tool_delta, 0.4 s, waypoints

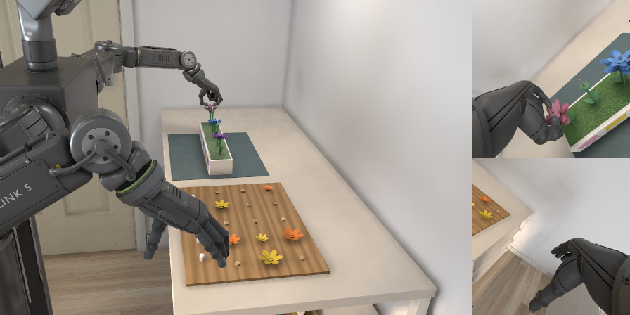R -57 374 482, 0 100 0, 100 0 8, 81, tips 13 -10 103, 18 89 104, 3 90 105, -11 90 102, -24 88 86. L -79 526 1588, 0 100 0, -99 0 -16, 10, tips 15 -23 91, 15 -54 92, 5 -37 55, -8 -35 50, -18 -34 45. Base. Camera 661, 2 42 91, 100 -4 0

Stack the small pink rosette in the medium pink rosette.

R500500500 L501500504500500500490t500497499i500505498m500500500r500501501l500500500 B500500500
